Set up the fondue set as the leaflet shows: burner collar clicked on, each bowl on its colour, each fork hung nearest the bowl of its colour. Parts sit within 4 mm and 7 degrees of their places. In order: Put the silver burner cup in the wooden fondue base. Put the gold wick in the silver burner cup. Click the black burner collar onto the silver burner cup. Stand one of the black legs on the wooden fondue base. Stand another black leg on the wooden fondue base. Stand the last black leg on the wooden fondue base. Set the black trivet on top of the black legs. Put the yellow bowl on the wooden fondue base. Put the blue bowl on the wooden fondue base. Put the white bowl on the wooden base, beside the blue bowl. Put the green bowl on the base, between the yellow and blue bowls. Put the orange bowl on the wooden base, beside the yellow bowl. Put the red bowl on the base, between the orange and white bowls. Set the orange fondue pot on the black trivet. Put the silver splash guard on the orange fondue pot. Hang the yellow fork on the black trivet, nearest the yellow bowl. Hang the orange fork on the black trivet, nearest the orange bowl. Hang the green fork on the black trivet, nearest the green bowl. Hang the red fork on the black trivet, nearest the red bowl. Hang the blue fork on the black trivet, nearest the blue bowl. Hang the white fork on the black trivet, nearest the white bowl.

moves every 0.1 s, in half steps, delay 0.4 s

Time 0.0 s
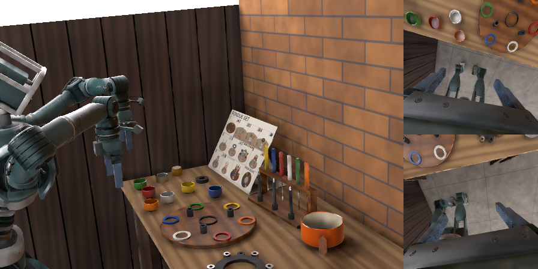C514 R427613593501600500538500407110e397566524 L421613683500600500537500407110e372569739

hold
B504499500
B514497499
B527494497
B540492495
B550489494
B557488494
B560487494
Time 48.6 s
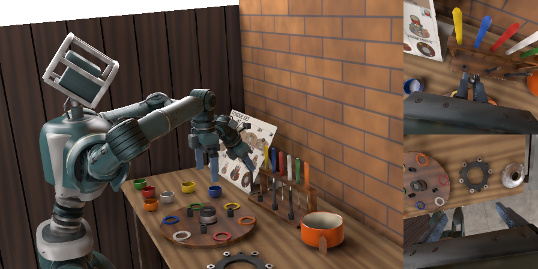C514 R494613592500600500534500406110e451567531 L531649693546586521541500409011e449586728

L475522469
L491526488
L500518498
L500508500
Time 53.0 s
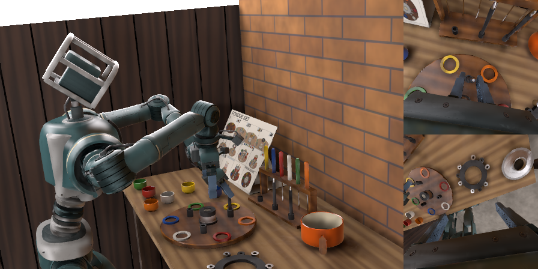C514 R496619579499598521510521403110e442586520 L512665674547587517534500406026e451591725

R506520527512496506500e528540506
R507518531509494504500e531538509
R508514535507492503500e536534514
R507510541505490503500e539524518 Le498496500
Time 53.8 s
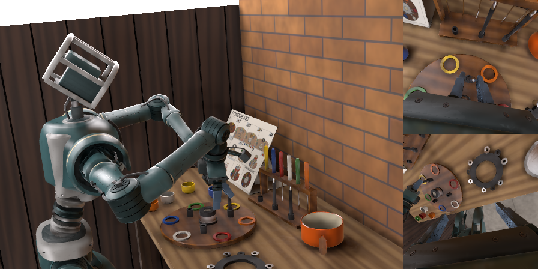C514 R498626588491593535512536407110e452602523 L512665674547587517534500406026e451590725

R507494539493488497500e539488528 Le500502500
R506494536491488496500e537480527 Le500500500
R505492532488490494500e535476527 Le500502500
R506490527488492494500e528470526
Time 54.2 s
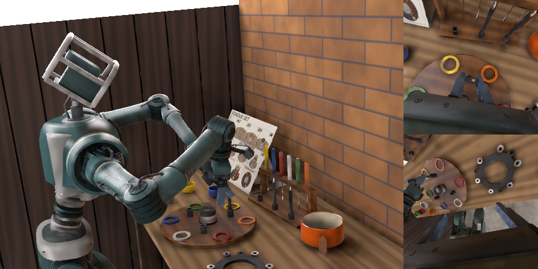C514 R500627597487593533520535409110e461603528 L512665674547587517534500406026e451590725

R507488523487492495500e526468525
R506486519486492493500e521468522
R507486515486494493500e517464521
R507488511486496493500e512464518
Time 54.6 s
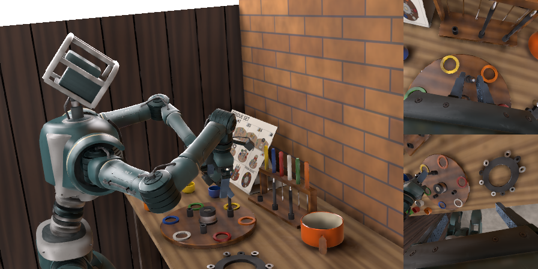C514 R501626605487596525528528408110e468598534 L512665674547587517534500406026e451590725

R506488507488496492500e510468518
R507486505488498492500e507470515
R507486503488498492500e505470513
R506488501490498492500e503472512
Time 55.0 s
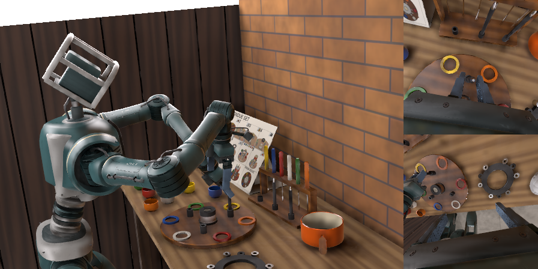C514 R502623609491599515534517407110e473590539 L512665674547587517534500406026e451590725

R506490499490500494500e499478506
R504492499493500495500e500480508
R504494499495500497500e499486504
R502494500497500497500
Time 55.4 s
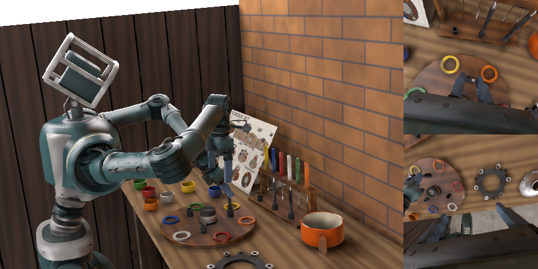C514 R504620610496600506536507407110e474584542 L512665674547587517534500406026e451590725

R502498500498500498500
R500500500
hold
hold
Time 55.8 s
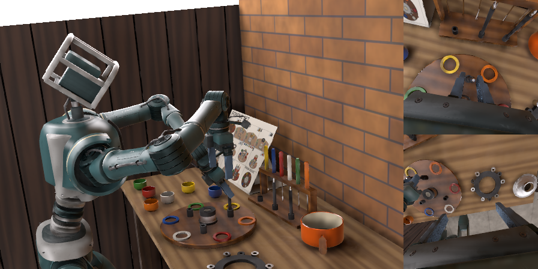C514 R505618609500600501536501407110e474581543 L512665674547587517534500406026e451590725

R510506516502500498460 L500484500
R520516534503500493460 L500464500
R533528556504498489460 L497440505
R543534572507496484460 L492426510498498502500
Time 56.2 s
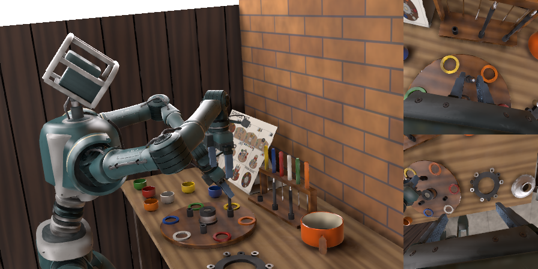C514 R505618609500600500536500407110e474581543 L512665674547587517534500406026e451590725

R548538584509496484460e535498554 L480420521497498507500
R550538585509496484460e533498556 L465424535498500509500
R549536583508498482460e532500558 L455426547496500511500
R549536583508498482467e530504559 L452428550495500513500
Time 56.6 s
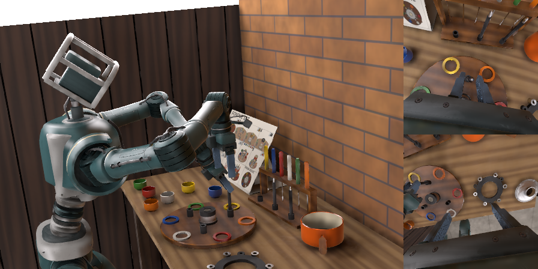C514 R510623618506600502537500407083e479581550 L511655674547587517534500406026e449584727

R549538583508496482500 L448432553495500513500
R549538583509496484500 L445438555497500513500
R548538584509496484500 L442450560497500513500
R549536583508496482500 L438464563497500513500
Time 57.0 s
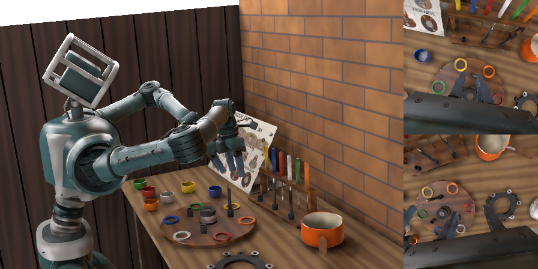C514 R520630636517598508539500408047e486581563 L504639682541590515535500406026e440575738

R549536583508496482500 L435478568495500513500
R550536585508498482500 L430490573495500515500
R550536585508498482500 L427498576495500515500
R547536582508496482500 L426500574497500513500
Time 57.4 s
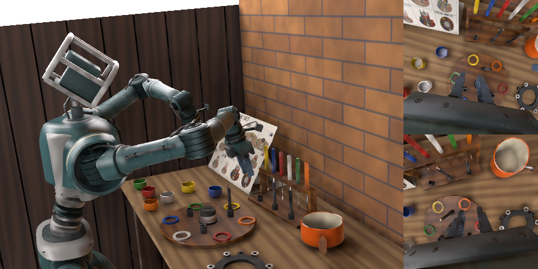C514 R531639654528595514542501409028e492584578 L492626694532594512534500406026e429571751

R544538568507496486500 L427502576497500513500e417516549
R538538551504498491500 L427502576497500513500
R527532529503500493500 L426502574495498515500
R515522513 L427502576495498515500
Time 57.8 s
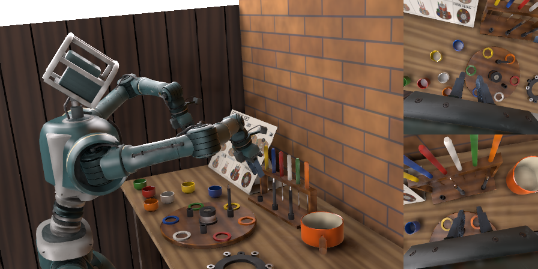C514 R541647672540590519544500410028e494590593 L476624710523597508534500406026e413574764

R509512502 L427502576497500513500
L425502576497500513500
L425502576497500515500
R500500500 L428500574495500513500
